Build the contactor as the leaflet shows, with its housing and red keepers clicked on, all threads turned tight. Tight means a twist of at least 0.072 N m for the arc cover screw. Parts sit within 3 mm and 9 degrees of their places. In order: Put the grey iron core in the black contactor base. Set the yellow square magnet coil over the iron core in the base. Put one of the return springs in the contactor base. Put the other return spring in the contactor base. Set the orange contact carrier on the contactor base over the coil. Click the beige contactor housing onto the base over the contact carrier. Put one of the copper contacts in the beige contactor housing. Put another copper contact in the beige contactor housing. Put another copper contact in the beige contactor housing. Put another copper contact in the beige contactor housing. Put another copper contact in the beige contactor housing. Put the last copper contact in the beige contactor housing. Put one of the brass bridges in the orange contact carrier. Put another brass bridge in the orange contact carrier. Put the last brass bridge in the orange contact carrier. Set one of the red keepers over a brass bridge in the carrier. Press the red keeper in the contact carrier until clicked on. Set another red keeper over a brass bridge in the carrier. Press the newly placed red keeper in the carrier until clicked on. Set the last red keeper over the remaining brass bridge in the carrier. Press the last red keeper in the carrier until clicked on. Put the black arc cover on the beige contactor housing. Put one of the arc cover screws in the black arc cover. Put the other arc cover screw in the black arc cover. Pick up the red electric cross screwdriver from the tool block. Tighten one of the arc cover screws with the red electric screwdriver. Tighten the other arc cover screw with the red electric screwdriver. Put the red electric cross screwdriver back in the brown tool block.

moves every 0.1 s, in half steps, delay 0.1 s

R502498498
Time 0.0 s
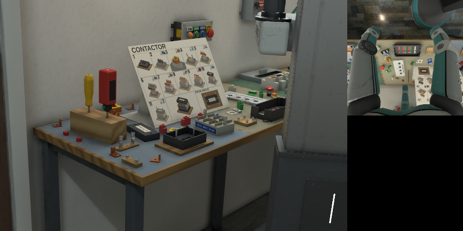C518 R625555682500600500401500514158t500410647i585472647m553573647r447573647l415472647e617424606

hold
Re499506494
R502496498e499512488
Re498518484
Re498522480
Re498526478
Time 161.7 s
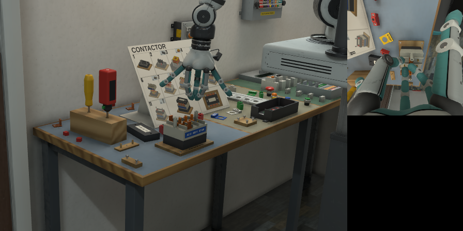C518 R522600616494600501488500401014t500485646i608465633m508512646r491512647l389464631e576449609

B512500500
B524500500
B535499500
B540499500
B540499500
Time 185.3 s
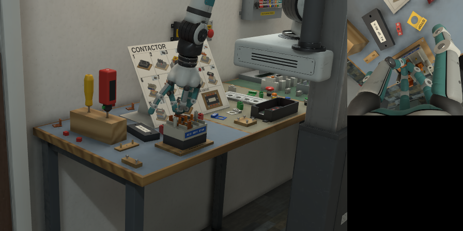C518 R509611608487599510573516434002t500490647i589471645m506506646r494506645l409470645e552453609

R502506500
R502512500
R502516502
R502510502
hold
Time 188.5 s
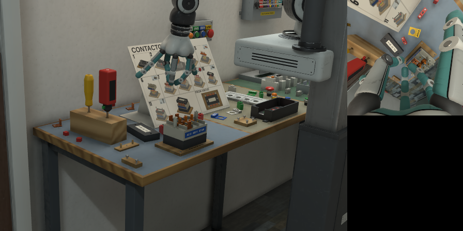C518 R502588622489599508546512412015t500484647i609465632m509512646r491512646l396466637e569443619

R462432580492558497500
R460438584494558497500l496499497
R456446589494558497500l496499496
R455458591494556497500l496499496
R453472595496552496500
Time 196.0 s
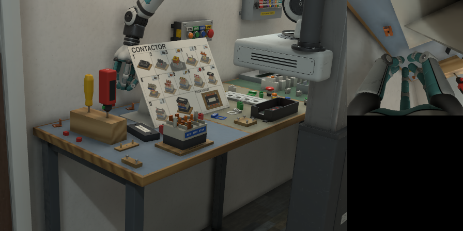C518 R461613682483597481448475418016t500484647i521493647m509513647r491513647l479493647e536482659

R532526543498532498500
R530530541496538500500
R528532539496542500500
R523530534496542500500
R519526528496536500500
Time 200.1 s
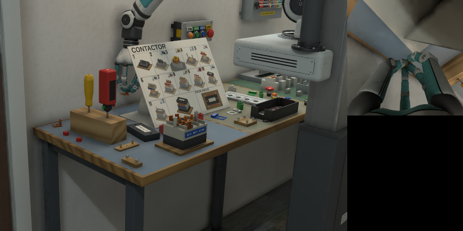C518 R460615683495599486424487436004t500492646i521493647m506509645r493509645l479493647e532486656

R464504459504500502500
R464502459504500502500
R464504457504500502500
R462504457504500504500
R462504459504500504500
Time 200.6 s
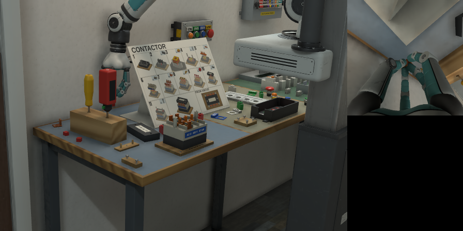C518 R451617673494599490424489436004t500492646i521493647m506509645r493509645l479493647e528489651

R462502459504500502500
R464504459504500502500
R464502459504502502500
R466496457504504502500
R472486459504508502500
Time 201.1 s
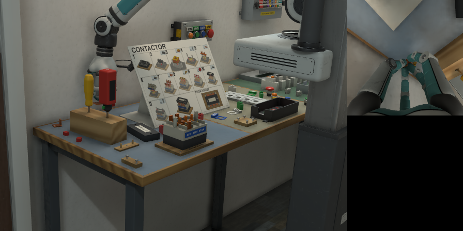C518 R440618662493600494423490436004t500492646i521493647m506509645r493509645l479493647e524494644

R491468471504516500500
R512452483504524498500
R524444494502528498500
R526444496500528498500
R526444496502526496500
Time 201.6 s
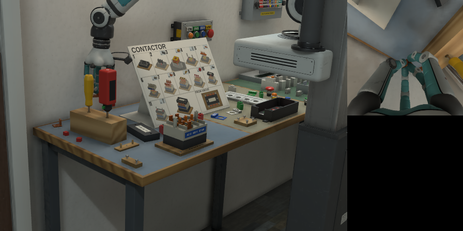C518 R441607656493600498411493454004t500492646i521493647m506509645r493509645l478493647e526485638

R526444496502526496500
R526444496502528498500
R526446496502528498500
R526446496502526498500
R526446496502526498500
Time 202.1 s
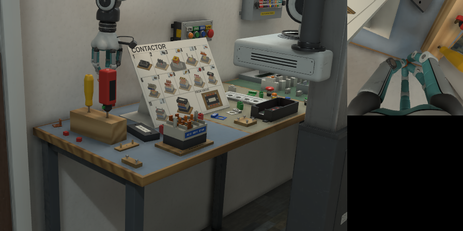C518 R446594655496600501403496475004t500492646i521493647m506509645r493509645l478493647e532475636

R526444496502528498500
R526444497502528498500
R526444497502526498500
R528446497502526498500
R532450497502522498500
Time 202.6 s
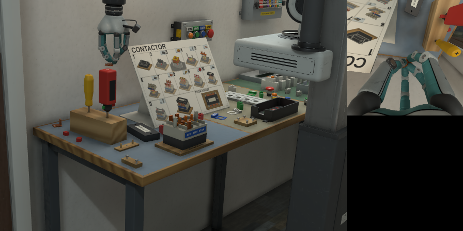C518 R453579654498600504400498500004t500492646i521493647m506509645r493509645l478493647e539465634

R540458500502516498500
R549468505
R557480509498498498500
R559488508496492498500
R559490508498490498500
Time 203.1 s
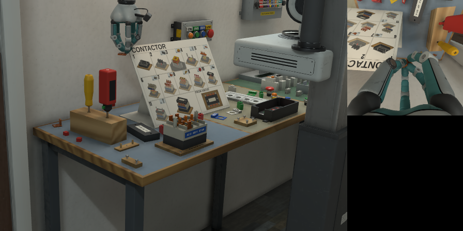C518 R465571655499600504400499508004t500492646i521493647m506509645r493509645l479493646e549456632

R559492510498490498500
R559492510496490500500
R559492510496490500500
R559492510498488498500
R555492509498488498500
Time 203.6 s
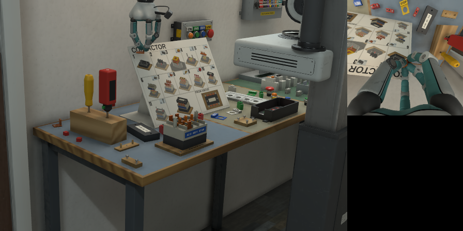C518 R480569658499600501400499499004t500492646i521493647m506509645r493509645l479493646e560449633

R549494507498492500500
R533496505498496500500
hold
hold
hold
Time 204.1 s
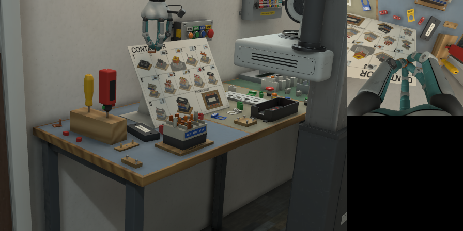C518 R488569659500600500400500493004t500492646i521493647m506509645r493509645l479493646e566446632

R511502487500480498500t500502499i530491507m501501501r500501501l470490507
R519510472498458496500t500506496i588472485m499498499r502497498l412471486
R524516459493440495500t500511493i576475487m496494496r505493495l424475487
R526518453491430495500t500513492i542486487m494491494r506491494l458486486
R529520451492426497500t500512493i505498497l495499497
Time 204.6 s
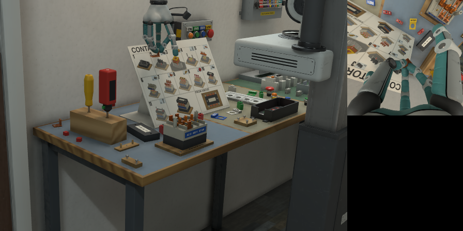C518 R492572652503600497408502460004t500493646i596469641m507509645r493509645l404469642e566445631

R529520451490426497500i494502503l506502503
R529522451488426497500i494502504l507502504
R529526451488426499500i496502503l505502503
R529530451488426499500i496502502l504501502
R529532451486426499500
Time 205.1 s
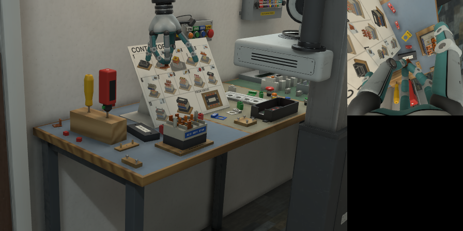C518 R499579639509599492455497411004t500493646i592470644m506509645r493509645l409470644e565445628

R529536451484428502500
R529540451484428502500
R529544451484426504500
R529548449482426504500
R529548451480428504500
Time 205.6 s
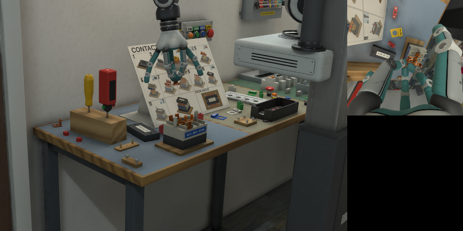C518 R506590625516598487522483404004t500493646i589471645m506509645r493509645l410471645e560448626

R528548453480430504500
R524556459482440506500
R521564468486454505500
R512560483492474503500
R506548495
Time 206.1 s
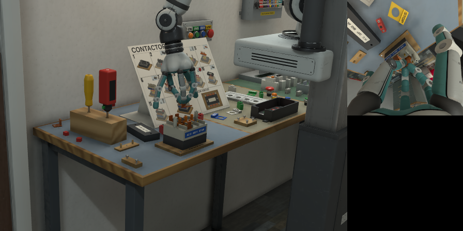C518 R512606614521596482568472432003t500493646i589471645m506509645r494509645l410471645e549455623

R502526502
hold
R502498500500500502500
hold
hold
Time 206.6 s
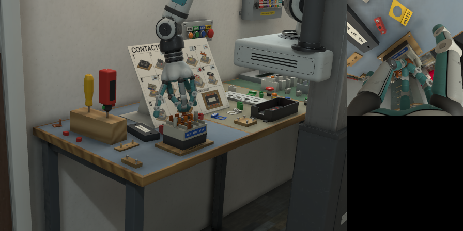C518 R512611614521596482569473433003t500493646i589471645m506509645r494509645l410471645e544459623

hold
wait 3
R504496500507500507500
R506496499513502515500
R508496497520502520500
R508496497522502522500
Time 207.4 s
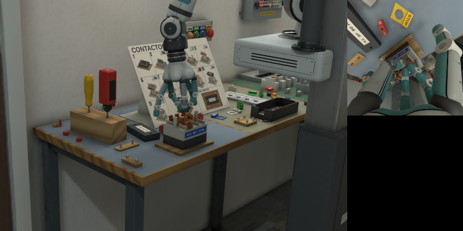C518 R513611614514598489570482431003t500493646i589471645m506509645r494509645l410471645e546457621

R506496497520502520500
R504496498513502515500
R502498498507502509500
hold
hold
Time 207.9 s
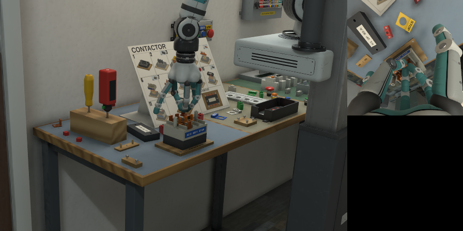C518 R513610613500600501570501429003t500493646i589471645m506509645r494509645l410471645e551453616

hold
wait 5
Rt501511493m494492494r505492495
hold
hold
R502498502500498502500
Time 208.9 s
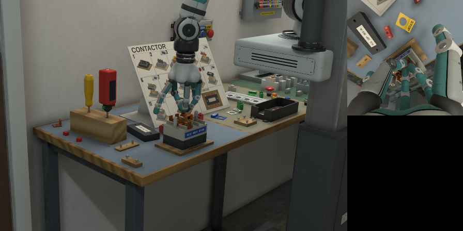C518 R513610614500600501570501429003t500493646i589471645m506509645r494509645l410471645e551453616

R502500500500494504500
R502504500
R502508500
R502512502
R502514502
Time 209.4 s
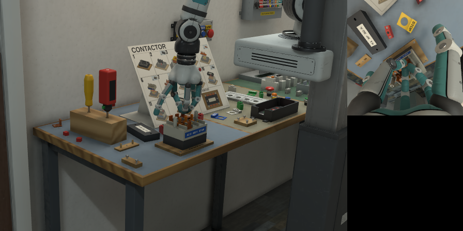C518 R513612614499600502572502431003t500493646i589471645m506509645r494509645l410471645e551454616

R502510500
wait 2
Rt500508496m496493496r503493496
Rt500503499m498498499r501498499
Rt500500499m500501500r500501500
Rt500500499m500501500
Rt500499499m501501499r500501499
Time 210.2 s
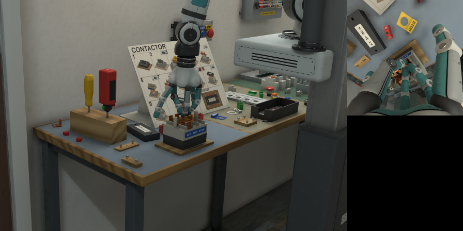C518 R513614614499600502572502431006t500491647i589471645m507510645r493510646l410471645e549455616

Rr500501500
Rt500497500m502502500r499502500
Rm502503500r499501500
R504492502r500500499
R504466502m502503501r501499500
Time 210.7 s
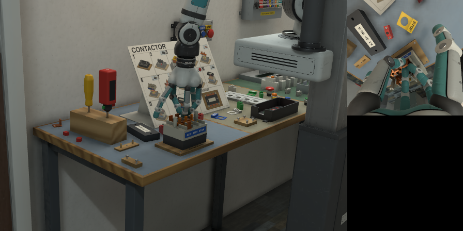C518 R513614614499600502572502431010t500488646i589471645m507510644r492512645l410471645e549455616

R507438509500506502500m502503502
R522442544500532502500t500498500i509497495r500500501l491497495
R540464583500560502500t500497500i516495491m500500501r499501501l485495491
R548480604500572504500i516495490l484495490
R551486608502576504500i513495490m499499501l486496490
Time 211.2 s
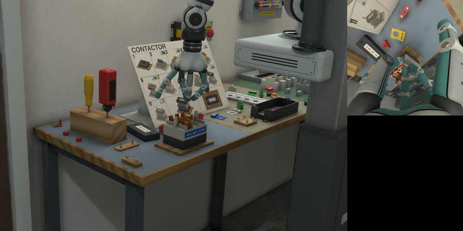C518 R518602626498600502549503413014t500486646i601468639m509513646r492511646l400467639e560447621

R551488608502576504500i509497493l491497493
R551488608500576504500t500499500i506498495m500499500l494498495
R551488610500578504500
R551486610500578504500
R553488607500576504500
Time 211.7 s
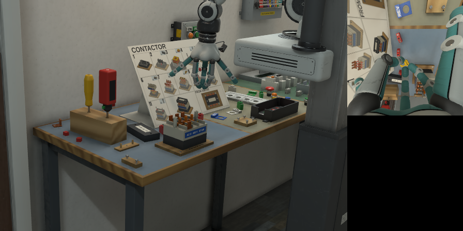C518 R531599655496600504479503402014t500484646i612464630m509512646r492512646l388463630e571444634

R555490607500576504500
R556490605501576506500
R560492605501576506500
R566494602501576506500
R568496600501576506500
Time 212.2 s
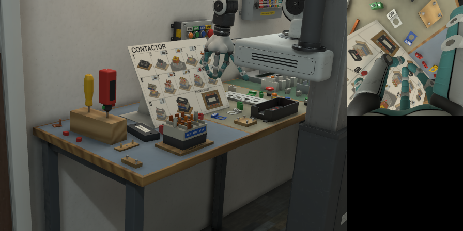C518 R546597683494600506420499439014t500484646i612464630m509512646r492512646l388463630e579443644

R566500602500572504500
R559504609498564504500
R547508616498552504500
R536514619500538504500
R520518619502522502500
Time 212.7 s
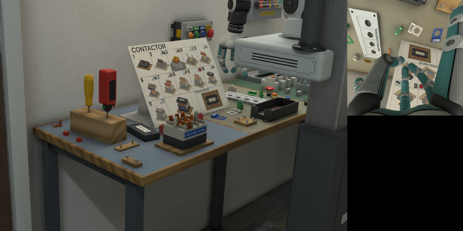C518 R561598712493599508400493493014t500484646i612464630m509512646r492512646l388463630e586447658

R510520620502512500500
R504522620502506500500
R501526616500506500500
R496542603500512500500
R488558588502524502500
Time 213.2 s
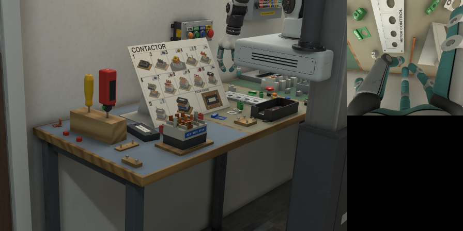C518 R562605744493599508400493504014t500484646i612464630m509512646r492512646l388463630e585460677

R476564567501546506500
R465560552499564508500
R458548544499572508500
R458536542499572508500
R463526534499560508500
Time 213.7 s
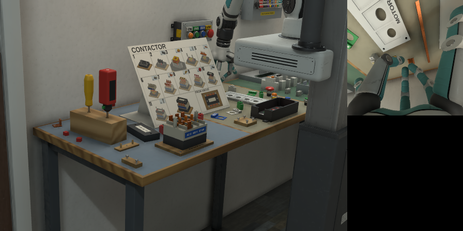C518 R554621761493599509415489552014t500484646i612464630m509512646r492512646l388463630e580479692

R474518523499544508500
R487508511500524504500
hold
hold
R502498498
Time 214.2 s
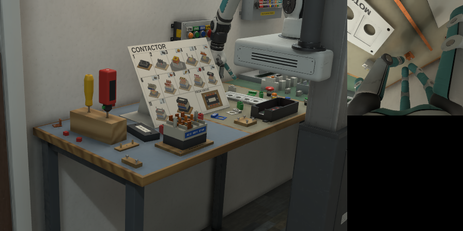C518 R549624765492599511433486573014t500484646i612464630m509512646r492512646l388463630e577485695

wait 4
R500498496
hold
hold
hold
R502498498500502500500i497501502m500501500r499501500l500500499
Ri485505511l512504510
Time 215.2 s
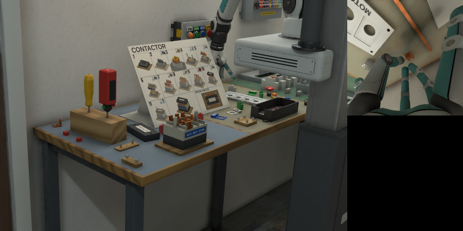C518 R549624765492599511433486573014t500484646i612464630m509512646r492512646l388463630e577485695

Ri482506513l512504510
Ri477507514l519506513
Ri476508511l524508513
Ri475508509l524508511
Ri475508507l525508509
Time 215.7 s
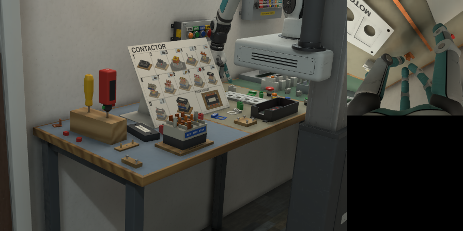C518 R549624765492599511434486574016t500484646i586472647m509513646r491513646l412471647e577485695

Ri474508504l525508506
Ri474508502l518506503
Ri474508499l512504501
Ri475508497l503501500
Ri476508495l497499500
